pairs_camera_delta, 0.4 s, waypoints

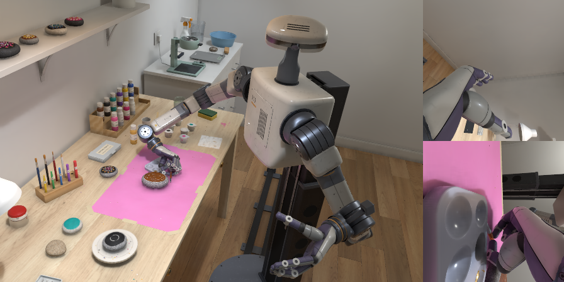R -175 156 1720, 6 97 -23, 100 -5 6, 0, tips 18 35 106, 19 54 108, 7 44 67, -9 41 60, -21 40 55. L 152 223 878, -97 -24 -9, 15 -81 56, 96, tips 15 12 123, 21 -106 124, 4 -106 125, -13 -107 122, -28 -104 102. Base. Camera 1030, 8 -86 -51

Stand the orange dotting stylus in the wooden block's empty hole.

R: position x=+2 y=-22 z=-13 grip=+1 thumb thumb_x=+1 thumb_y=+3 thumb_z=-2 index index_x=+0 index_y=-3 index_z=-2 middle middle_x=+0 middle_y=+0 middle_z=+0 ring ring_x=+0 ring_y=+0 ring_z=+0 little little_x=+0 little_y=+0 little_z=+0 | L: position x=+0 y=+0 z=+0 | base forward=+0 left=+0 turn_left=+0.0
